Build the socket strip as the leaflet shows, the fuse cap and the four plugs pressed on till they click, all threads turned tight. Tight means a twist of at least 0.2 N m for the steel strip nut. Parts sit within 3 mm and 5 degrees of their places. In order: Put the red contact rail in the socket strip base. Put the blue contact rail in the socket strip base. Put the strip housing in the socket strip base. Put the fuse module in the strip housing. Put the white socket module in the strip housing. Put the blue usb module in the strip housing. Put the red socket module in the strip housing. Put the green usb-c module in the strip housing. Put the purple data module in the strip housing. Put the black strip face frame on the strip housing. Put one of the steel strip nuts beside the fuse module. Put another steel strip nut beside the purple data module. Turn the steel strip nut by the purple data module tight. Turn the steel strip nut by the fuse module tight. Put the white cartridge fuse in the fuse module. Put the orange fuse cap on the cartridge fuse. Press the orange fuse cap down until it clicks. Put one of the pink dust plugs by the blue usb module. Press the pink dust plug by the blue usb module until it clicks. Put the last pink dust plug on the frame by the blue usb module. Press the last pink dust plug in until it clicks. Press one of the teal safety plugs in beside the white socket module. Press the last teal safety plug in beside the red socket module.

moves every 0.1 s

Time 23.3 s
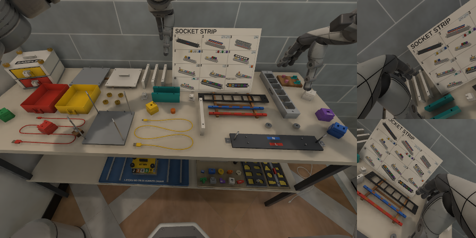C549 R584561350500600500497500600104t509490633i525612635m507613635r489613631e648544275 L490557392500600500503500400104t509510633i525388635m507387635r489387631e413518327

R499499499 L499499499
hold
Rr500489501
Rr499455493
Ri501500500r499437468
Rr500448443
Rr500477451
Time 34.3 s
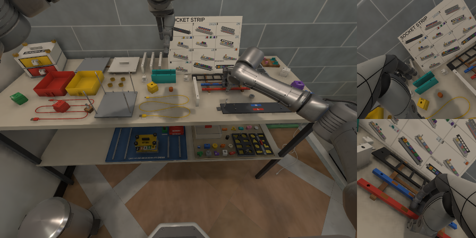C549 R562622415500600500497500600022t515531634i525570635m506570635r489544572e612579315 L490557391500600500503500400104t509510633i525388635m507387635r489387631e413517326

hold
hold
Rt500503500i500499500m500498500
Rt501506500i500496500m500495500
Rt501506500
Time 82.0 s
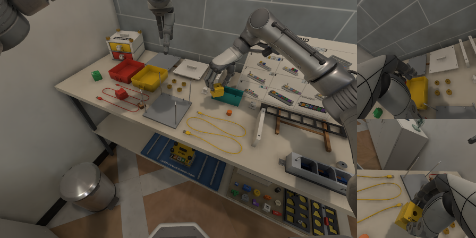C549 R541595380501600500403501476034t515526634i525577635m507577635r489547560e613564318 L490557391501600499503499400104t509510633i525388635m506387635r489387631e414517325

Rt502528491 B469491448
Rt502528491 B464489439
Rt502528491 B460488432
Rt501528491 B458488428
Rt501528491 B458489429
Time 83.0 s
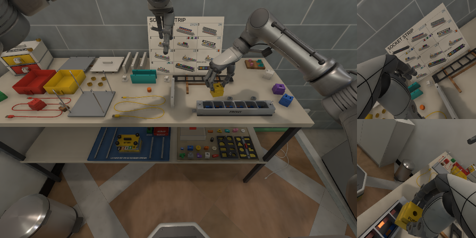C548 R540595381499600500403499476034t515526634i525576635m507577635r489547560e610564321 L490556392500600500503500400104t509510633i525388635m507387635r489387631e412517327

Rt501528491 B493498488
Rt501528491i499486497
Rt501528491
Rt501528491
Rt501528491
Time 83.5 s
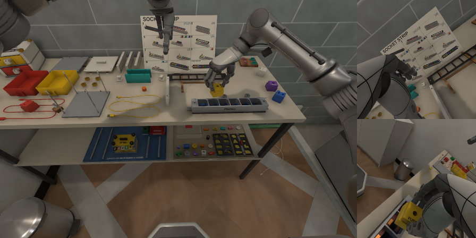C549 R540595380499600500403499476034t515526634i526576635m507577635r489547560e612564319 L490556391500600499503499400104t509510633i525388635m506387635r489387631e414517326

Rt501528491
Rt501528491
Rt501528491
Rt501528491
Rt501528491
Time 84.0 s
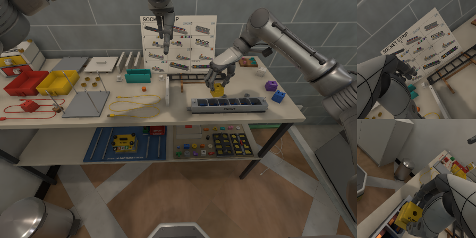C549 R540595380499600500403499476034t515526634i526576635m507577635r489547560e612564320 L490556391500600500503500400104t509510633i525388635m507387635r489387631e413517326

Rt501528491
R498498498500505500500t501528491
R497499498500511500500t501528491
R496499498500515500500t501528491
R495499499500517500500t501528491
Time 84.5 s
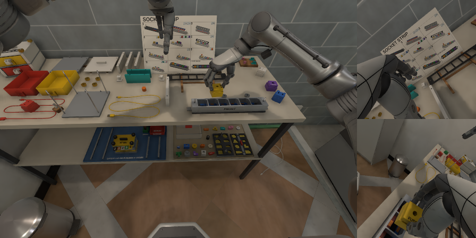C549 R540595380500600500401500487034t515526634i526576635m507577635r489547560e614565318 L490556391500600500503500400104t509510633i525388635m507387635r489387631e413517326

R494499499500517500500t501528491
R495499498501517501500t501528491
R495499498501517501500t501528491
R495499498500517500500t501528491
R495499498500518500500t501528491
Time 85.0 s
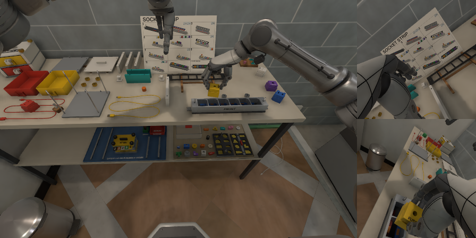C549 R537595380499600500403499523034t515526634i526576635m507577635r489547560e619566314 L490556391500600500503500400104t509510633i525388635m507387635r489387631e413517326

R494499498500518500500t501528491
R494498498500517500500t501528491
R494498499501517500500t501528491
R495499499501517500500t501528491
R495500498500517500500t501528491
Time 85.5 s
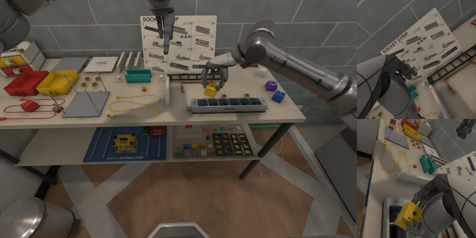C549 R534595380499600501416499554034t515526634i526576635m507577635r489547560e621567312 L490556391500600500503500400104t509510633i525388635m507387635r489387631e413517326

R495499498500518501500t501528491
R494499498500518500500t501528491
R494499498500517500500t501528491
R494499498500517500500t501528491
R495499499500517500500t501528491
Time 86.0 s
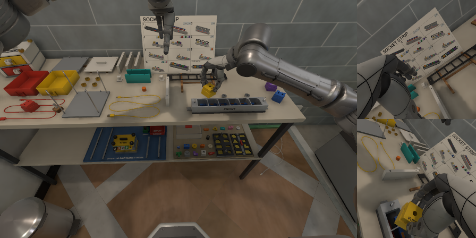C549 R532595380499600500439499579034t515526634i526576635m507577635r489547560e619570313 L490556391500600500503500400104t509510633i525388635m507387635r489387631e413517326

R495499499501517500500t501528491
R495499498501517500500t501528491
R494499498500517500500t501528491e488502509
R494499498500518499500t501528491e487500510
R494499498500518499500t501528491
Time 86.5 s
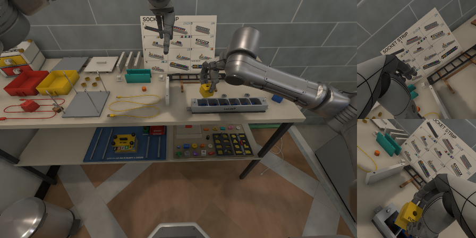C549 R529595380499600501469499595034t515526634i526576635m507577635r489547560e614571316 L490556391500600500503500400104t509510633i525388635m507387635r489387631e413517326

R494500498500517500500t501528491
R495502499500517500500t501528491
R496510499500514500500t501528491
R497520498500509500500t501528491
R498523498500505499500t501528491
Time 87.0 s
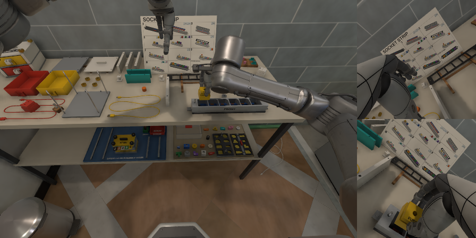C549 R527600379499600501496499600034t515526634i526576635m507577635r489547560e608576319 L490556391500600500503500400104t509510633i525388635m506387635r489387631e413517326

R499520499t501528491
R500512499t501528491
R500503499t501528491
Rt501528491
Rt501528491
Rt501528491
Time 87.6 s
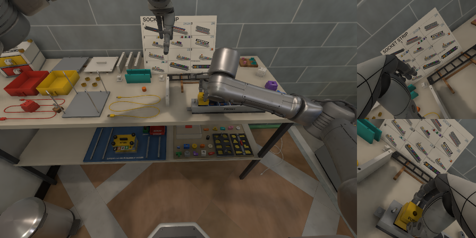C549 R527606379499600501498499600034t515526634i526576635m507577635r489547560e607580318 L490556391500600500503500400104t509510633i525388635m507387635r489387631e413517326

R499499498502500498500t501528491
R498498497504499496500t501528491i498485496
R497497497506499494500t501528491
R497497497506500494500t501528491
R498500497t501528491
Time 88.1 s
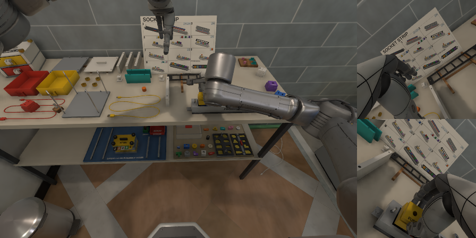C549 R527605379507599509497491600034t515526634i526576635m507577635r489547560e605579320 L490556391500600500503500400104t509510633i525388635m506387635r489387631e413517326

R499502498501500499500t501528491
R500504499t501528491
R500504499t501528491
R498502498t501528491
R497499496t501528491
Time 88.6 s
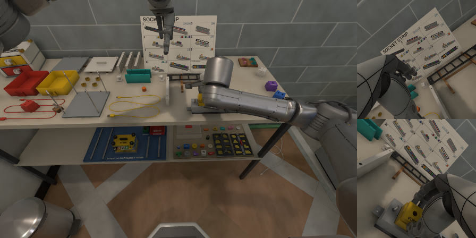C549 R526607379508599510496491599034t515526634i526576635m507577635r489547560e605581319 L490556391500600500503500400104t509510633i525388635m507387635r489387631e413517326

R497499496t501528491
Rt500527491
R500501499499500501500t500527491
R501503500497500502500t500527492
R501504500496499504500t500527492
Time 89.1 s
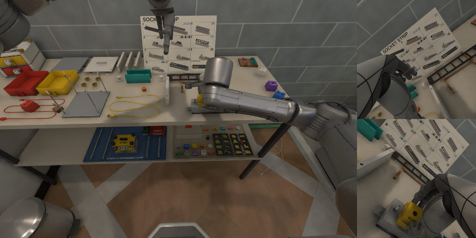C549 R526608378507599508497492600034t515526634i526576635m507577635r489547560e605581319 L490556391500600500503500400104t509510633i525388635m507387635r489387631e413517326

R502505501495499505500t500527492
R502506501495500504500t500527491
R502506501496500503500t500527491
R501505500498500502500t500528491e503501498
R500505500t500527492e502500499
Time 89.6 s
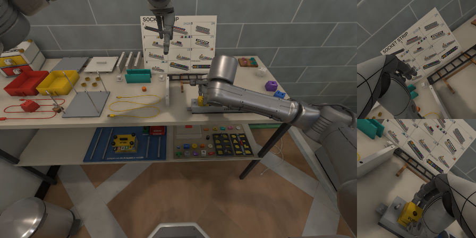C549 R527611379500600501496499600034t515526634i526576635m507577635r489547560e607582317 L490556391500600500503500400104t509510633i525388635m507387635r489387631e413517326

R500505499t500528492
R500505499t500528491
R500503499t500528491
Rt500528491
Rt500528491
R499499499t500528491
Rt500524493i499488497m500488496
Rt500510498i499495499m500495499
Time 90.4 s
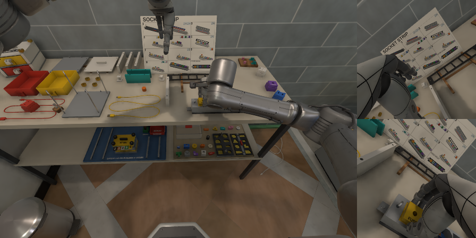C549 R527614379500600501497499600035t514526634i526576635m507577635r489547560e607583317 L490556391500600500503500400104t509510633i525388635m507387635r489387631e413517326

Rt500499500i500501500m499500500
Rm500501500
Ri500501500
Rt500500499m500501500
Rt500498500i500502500m500502500
Rt499494500i500506500m500506500r500499502
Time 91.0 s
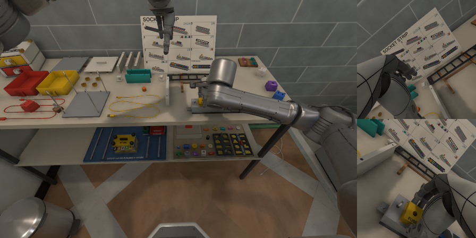C549 R527614379500600501497499600041t514523634i526579635m507580636r489547560e607583317 L490556391500600500503500400104t509510633i525388635m507387635r489387631e413517326

Rt499492500i500508500m500508499r500497506
Rt499495500i500505500m500505500r500497507
Ri500501500m500501500r500498507
Rr500499505
Rr500500503
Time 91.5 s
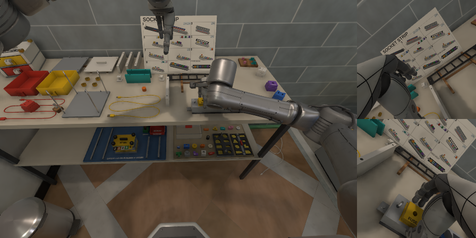C549 R527614379500600501497499600053t513516634i526585635m507585635r489543570e607583317 L490556391500600500503500400104t509510633i525388635m507387635r489387631e413517326

hold
Rr500500501
R500493499
R500487499
R500479499
R499474499
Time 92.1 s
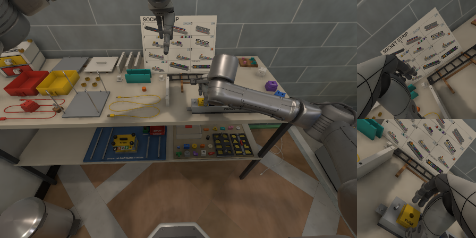C549 R527609379500600501497499600053t513516634i526585635m507585635r489543571e607581318 L490556391500600500503500400104t509510633i525388635m507387635r489387631e413517326

R499476499
R500483498
R500490499
hold
hold
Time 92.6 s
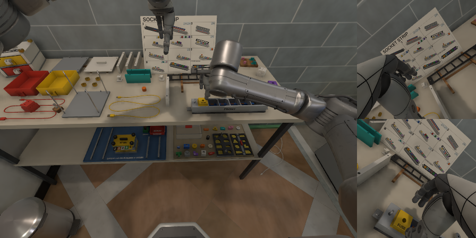C549 R527601379500600501497499600053t513516634i526585635m507585635r489543571e607577320 L490556391500600500503500400104t509510633i525388635m507387635r489387631e413517326

hold
B503497500
B509491500
B517483500
B524476500
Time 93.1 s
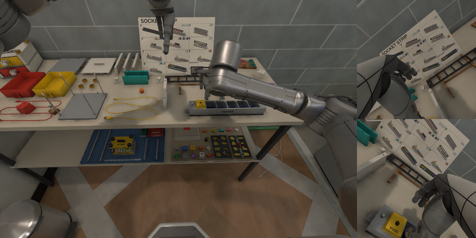C548 R527601380500600501497499600053t513516634i526585635m507585635r489543571e607577319 L490556392500600500503500400104t509510633i525388635m506387635r489387631e413517326

B531470501
B536464501
B540459500
B544456500
B546455501
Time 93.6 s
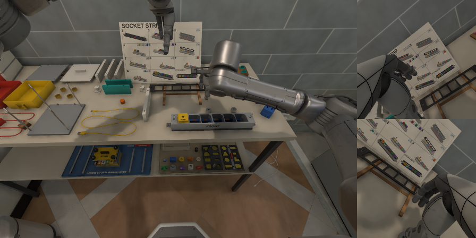C548 R527601380500600501497499600053t513516634i526585635m507585635r489543571e605577317 L490556392500600500503500400104t509510633i525388635m507387635r489387631e411517324

R500499499 B547454501
B546454500
B544455500
B541459501
R499498498500500500500 B537463501
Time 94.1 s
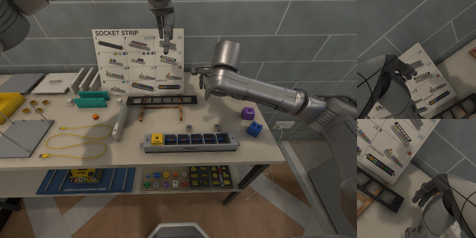C549 R527601379500600501497499600053t513516634i526585635m507585635r489543571e604577317 L490556391500600500503500400104t509510633i525388635m507387635r489387631e411517324

B532468500
B526474500
B519481500
B512489500
hold
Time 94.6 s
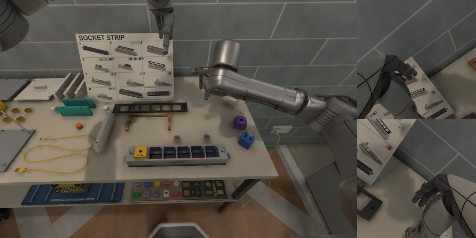C549 R526601379499600501496499600053t513516634i526585635m507585635r489543571e606576319 L490556391500600500503500400104t509510633i525388635m507387635r489387631e412517325

hold
hold
hold
hold
hold
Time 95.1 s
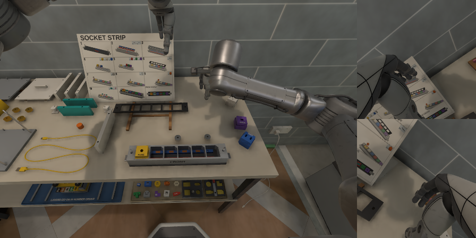C549 R527601380500600501497499600053t513516634i526585635m507585635r489543571e607577320 L490556391500600500503500400104t509510633i525388635m507387635r489387631e413517326

hold
hold
R508498500500494500500
R517499503500488500500
R522500504500484500500
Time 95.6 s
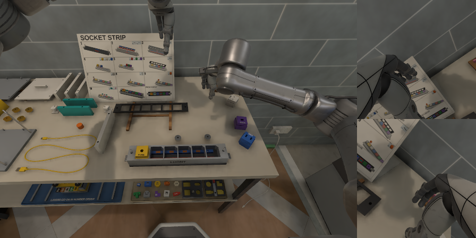C549 R532601381500600501484499599053t513516634i526585635m507585635r489543571e612576317 L490556391500600500503500400104t509510633i525388635m507387635r489387631e413517326

R524499505500483500500
R524499505500483500500
R524498505500483500500
R524498505500482500500
R524499505500482500500
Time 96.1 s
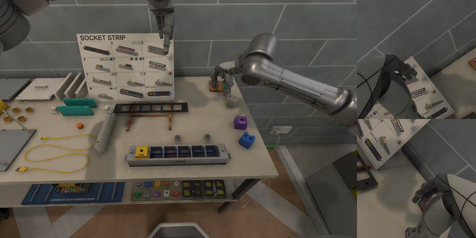C549 R545601384500600500452500588053t513516634i526585635m507585635r489543571e624570308 L490556391500600500503500400104t509510633i525388635m507387635r489387631e413517326

R524499505500483500500
R524498505500483500500
R523498504500483500500
R523499505500483500500
R524501505500483500500
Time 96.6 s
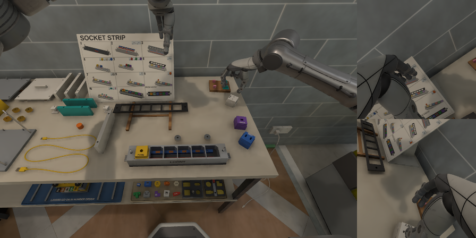C549 R559601387500600500426500568053t513516634i526585635m507585635r489543571e631565302 L490556391500600500503500400104t509510633i525388635m507387635r489387631e413517326

R522503504500484500500
R513509502500490499500
R504514501500496499500
R500510499
R499503499
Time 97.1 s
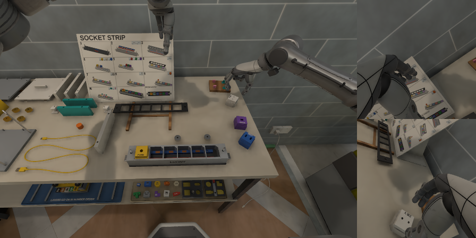C549 R564606388500600500418500557053t513516634i526585635m507585635r489543571e631565301 L490556391500600500503500400104t509510633i525388635m507387635r489387631e413517326

hold
hold
R499506499
R499514499500499500500
R500518499
R500518499
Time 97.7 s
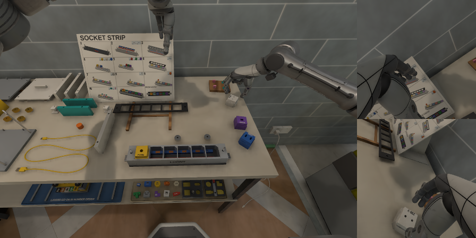C549 R564611389500600500418500557053t513516634i526585635m507585635r489543571e631568301 L490556391500600500503500400104t509510633i525388635m507387635r489387631e413517326

R499516499e498506500
R499512499
R499506499
hold
hold
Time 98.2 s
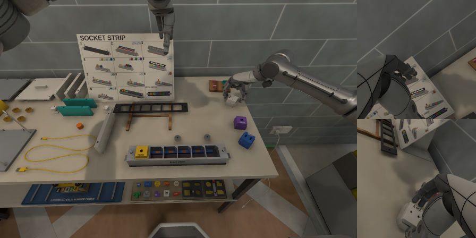C549 R564618389500600500418500557053t513516634i526585635m507585635r489543571e631570301 L490556391500600500503500400104t509510633i525388635m507387635r489387631e413517326

hold
Rt501503500i500496500m500496500
Rt501505500i500495500m500495500
Ri500495500m500495500
Rt501504500i500495500m500495500
Rt501503500i500495500m500495500
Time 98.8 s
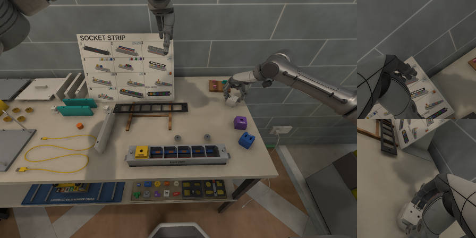C549 R564618389500600500418500557040t514522634i526578635m507578635r489543571e631570301 L490556391500600500503500400104t509510633i525388635m506387635r489387631e413517326

Rt500503500i500495500m500495500
Rt500499500i500495500m500495500
Rt500505499i500498499m500498499
Rt501517497i499494498m500494497r500501497
Rt503528493i498490497m499490496r500500497
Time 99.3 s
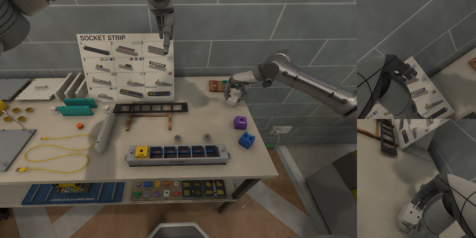C549 R564618389500600500418500557035t514523634i526575635m507575635r489544570e631570301 L490556391500600500503500400104t509510633i525388635m507387635r489387631e413517326

R499493499t502528492i498487497m499487495r500500497 L495498495
R499483499t502528492i498485496m499486495r500500497 L488495490500501500500
R499472498t502527492r500500497 L478490482500502500500
R499464498t502527492r500500497 L467486474500503500500
R496461496500498500500t502527492r500501497 L462484470500503500500
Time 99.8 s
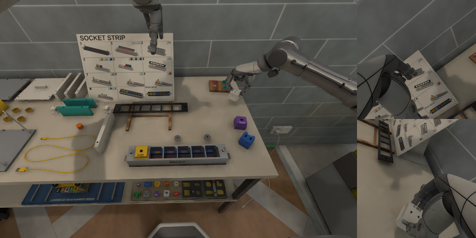C549 R564605388500600500418500557034t514524634i525575635m506575635r489544565e631565301 L479552383500600500500500400104t509510633i525388635m506387635r489387631e403515322

R492462493500495500500t502527492r500501497 L461483468500503500500
R487470489500491500500t502527492r500501497 L461483468499504500500
R481483483500486500500t502527492 L461483468499504500500
R477492480500483500500t502527492r500501498 L460484469499503500500
R476497479499482500500t501527492 L460483468499503500500
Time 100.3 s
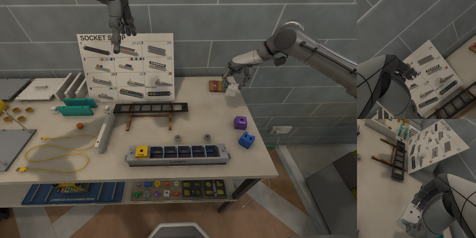C549 R555595381500600501407500536034t514524634i525575635m506575635r489545561e630560304 L458543366500600501494501400104t509510633i525388635m507387635r489387631e381513307

R475499478499482500500t501527492r500502499 L460483468499504500500
R475499478500482500500t501527492 L461483468499504500500
R475499479500482500500t501527492 L462483468499503500500
R475499479499482500500t501527492 L463483469499503500500
R476500478499482500500t501527492 L468486474499503501500
